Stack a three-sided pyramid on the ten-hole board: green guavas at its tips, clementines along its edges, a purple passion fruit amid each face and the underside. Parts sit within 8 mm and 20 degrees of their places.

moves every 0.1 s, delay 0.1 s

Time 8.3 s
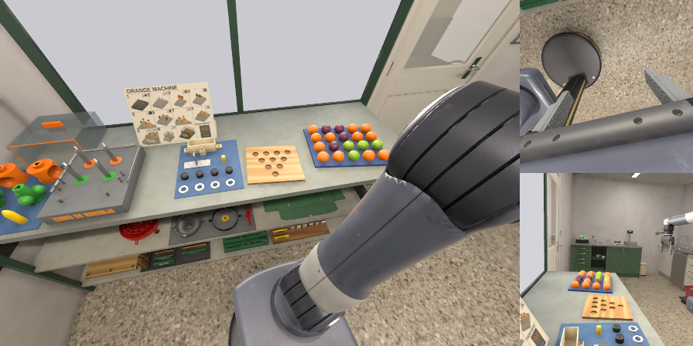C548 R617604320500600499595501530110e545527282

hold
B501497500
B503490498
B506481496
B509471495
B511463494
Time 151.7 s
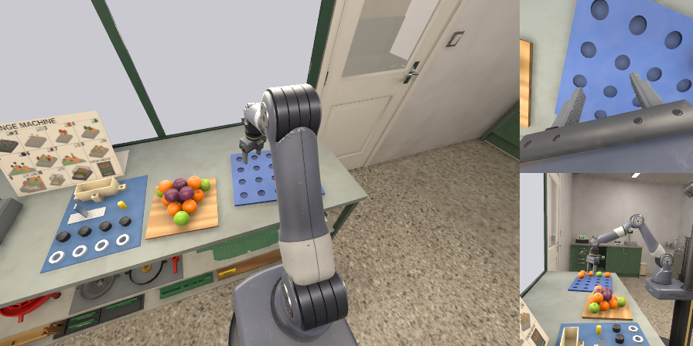C548 R494649408491599507569501572070e514548331

R546504532502498501500
R545504531502499501500
R545504531502499501500
R545505531502498501500
R542506530502498501500
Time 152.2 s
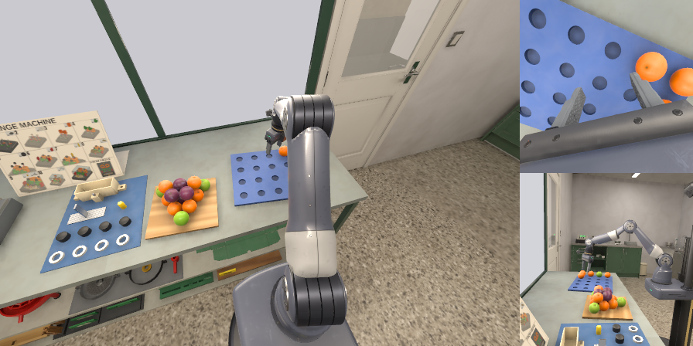C548 R519652425489599509567501574070e525557342

R538507527502499501500
R527508519
R517508511501499500500
R507504504
R502500500501500500500
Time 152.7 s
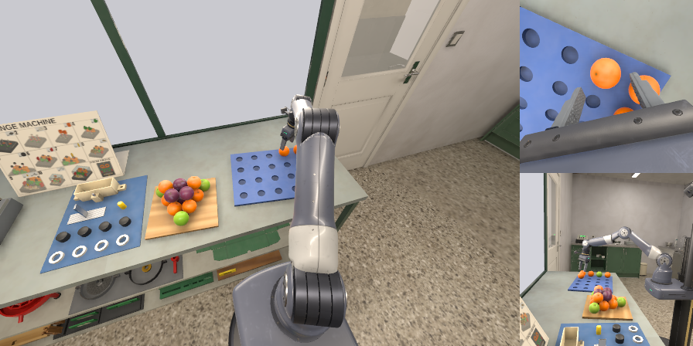C548 R534656436487599511565500576070e534570350

R499499499
hold
hold
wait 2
R499499498
hold
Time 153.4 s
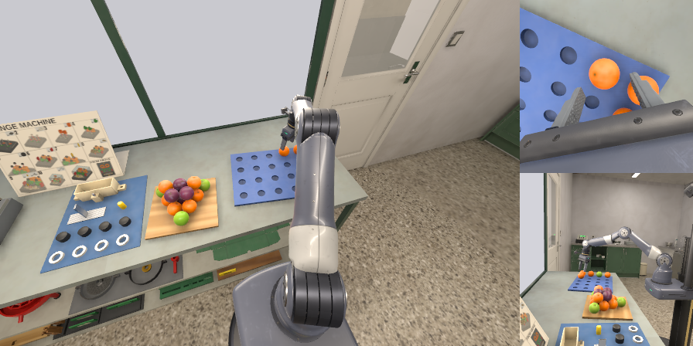C548 R534656437487599511565500576070e535570350

hold
hold
R498507500500500500496
R496516501
R495524502
R495526502501500501496
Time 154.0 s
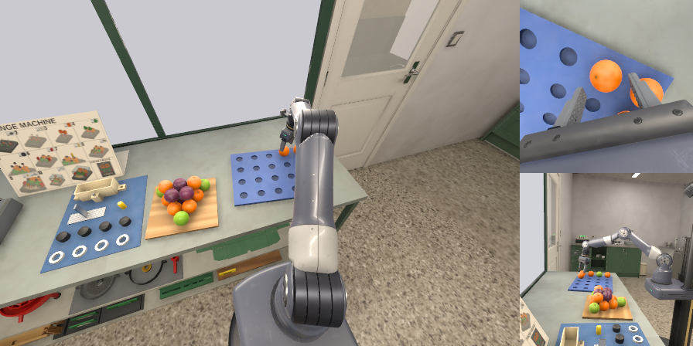C548 R533660437487599511565500576066e534571351

R497522501
R499514500500500500496
R499506500
R499501500500500500496
R500499499
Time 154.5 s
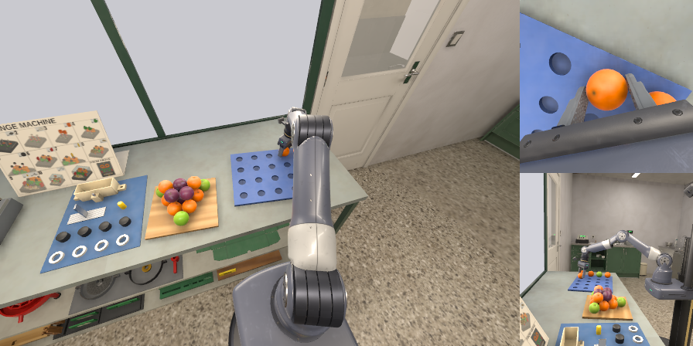C548 R531670438487598511565500576056e533577354

R500499498500500500496
hold
R501499499500500500496
hold
R500499499500500500506
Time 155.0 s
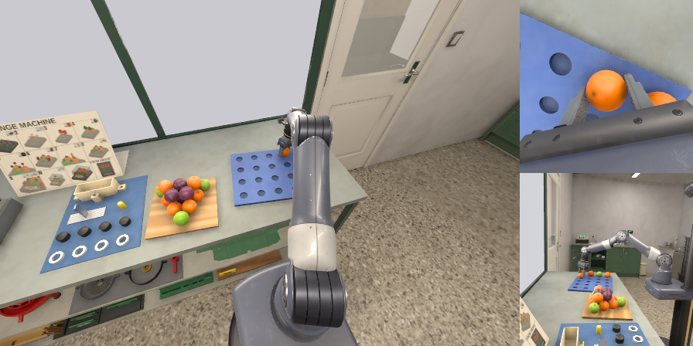C548 R531670438487598511565500576054e533577354

R500498499
R500492499
R500483499
R497470497500501500500
R492461493
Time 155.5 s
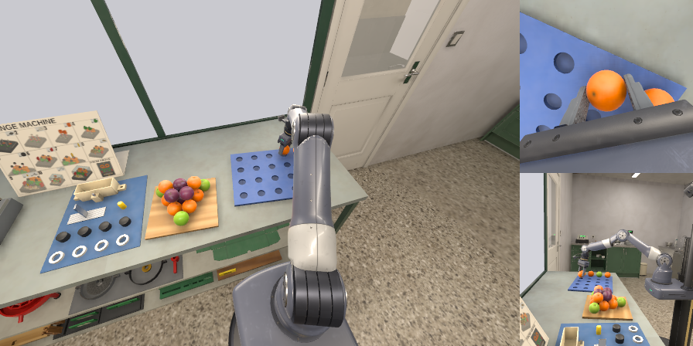C548 R531665437487598511565500576053e533575353

R482461484500502500500
R472467476500504500500
R465477470499505500500
R462486468499505499500
R460492467499505499500
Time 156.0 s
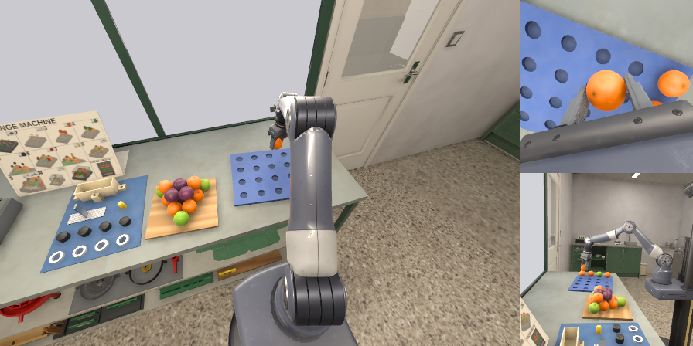C548 R518648426488599511570500571053e527559343

R460494466499505500500
R460495465499506500500
R460495466499506500500
R460495466499505500500
R460496466499505500500
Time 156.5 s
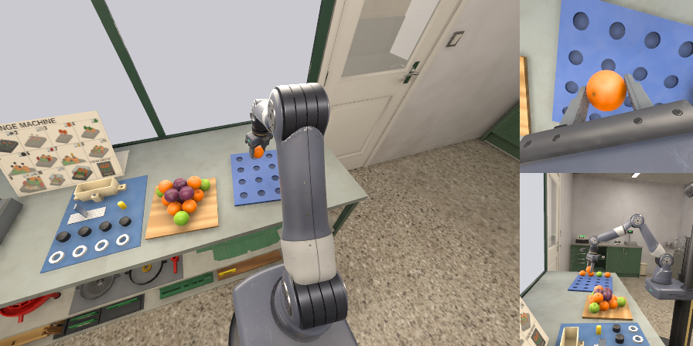C548 R495646408490599511577500563053e517547330

R461496466498505500500
R460496466498505500500
R461495467499505500500
R461496467499505500500
R460495466499506500500
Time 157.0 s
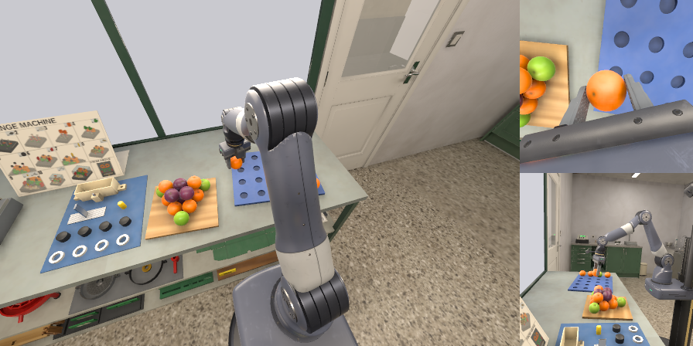C548 R473644390493599511583500555053e508541320

R460496466499506500500
R461496466499505500500
R460496466499505500500
R461495467499505500500
R460495466499505500500
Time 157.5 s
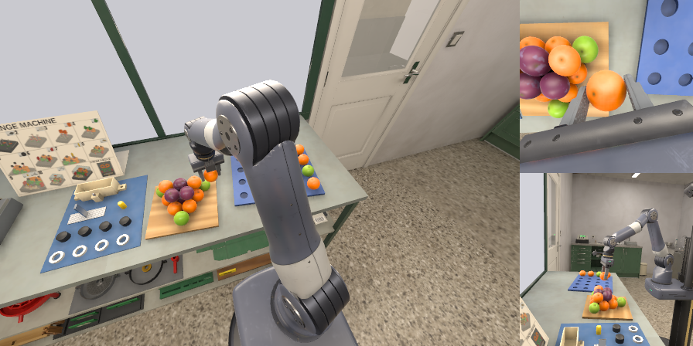C548 R451642372495599510589500546053e499539311

R460496466499505500500
R461497466499505500500
R463499469499505500500
R467500472499505500500
R477503479499504500500
